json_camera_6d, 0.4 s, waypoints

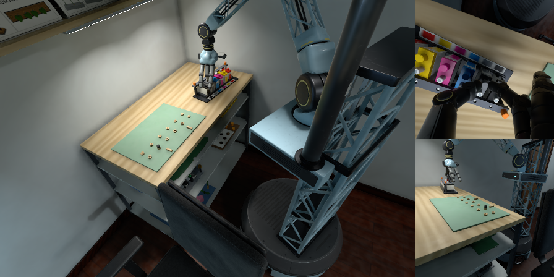R 17 -373 1331, 7 75 66, -31 64 -70, 11, tips 0 -18 176, 30 108 170, 0 16 177, -30 95 177. Base. Camera 1606, -9 -71 -70
{"arm": {"position": [0.017, -0.373, 1.331], "rotation": [0.949, 0.154, -0.275, -0.308, 0.641, -0.703], "gripper": 0.011, "thumb": [0.000, -0.018, 0.176], "index": [0.030, 0.108, 0.170], "middle": [0.000, 0.016, 0.177], "ring": [-0.030, 0.095, 0.177]}, "base": [0.000, 0.000, 0.000]}

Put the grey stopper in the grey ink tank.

{"arm": {"position": [0.016, -0.369, 1.335], "rotation": [0.949, 0.154, -0.275, -0.308, 0.641, -0.703], "gripper": 0.000, "thumb": [0.000, -0.010, 0.173], "index": [0.030, 0.108, 0.170], "middle": [0.000, 0.003, 0.173], "ring": [-0.030, 0.095, 0.177]}, "base": [0.000, 0.000, 0.000]}
